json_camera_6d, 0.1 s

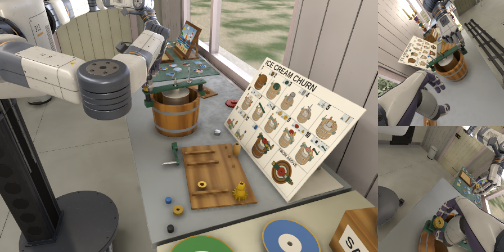R -153 -144 928, 0 85 52, -40 -48 78, 30, tips 10 25 124, 24 70 125, 6 70 126, -10 40 62, -22 40 55. L -147 -321 1128, 0 85 53, -61 -42 67, 35, tips 15 -22 125, 24 -72 126, 6 -71 125, -10 -40 66, -21 -39 60. Base. Camera 1341, 0 -85 -53
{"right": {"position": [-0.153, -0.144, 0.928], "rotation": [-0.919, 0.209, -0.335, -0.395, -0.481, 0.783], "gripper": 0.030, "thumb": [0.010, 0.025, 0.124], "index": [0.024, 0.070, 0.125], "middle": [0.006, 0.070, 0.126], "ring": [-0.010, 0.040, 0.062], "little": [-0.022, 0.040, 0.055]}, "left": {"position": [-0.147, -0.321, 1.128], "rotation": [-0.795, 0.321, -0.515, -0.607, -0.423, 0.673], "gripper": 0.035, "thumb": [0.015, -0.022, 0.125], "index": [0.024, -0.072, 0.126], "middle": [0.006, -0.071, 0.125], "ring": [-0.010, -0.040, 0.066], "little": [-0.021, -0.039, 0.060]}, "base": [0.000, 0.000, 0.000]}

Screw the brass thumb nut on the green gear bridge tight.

{"right": {"position": [-0.153, -0.145, 0.929], "rotation": [-0.639, 0.408, -0.652, -0.769, -0.331, 0.547], "gripper": 0.006, "thumb": [0.015, 0.033, 0.125], "index": [0.024, 0.058, 0.125], "middle": [0.007, 0.058, 0.126], "ring": [-0.010, 0.041, 0.066], "little": [-0.021, 0.039, 0.060]}, "left": {"position": [-0.147, -0.321, 1.128], "rotation": [-0.795, 0.321, -0.514, -0.607, -0.422, 0.674], "gripper": 0.035, "thumb": [0.015, -0.022, 0.125], "index": [0.024, -0.071, 0.126], "middle": [0.006, -0.071, 0.125], "ring": [-0.010, -0.040, 0.066], "little": [-0.021, -0.039, 0.060]}, "base": [0.000, 0.000, 0.000]}
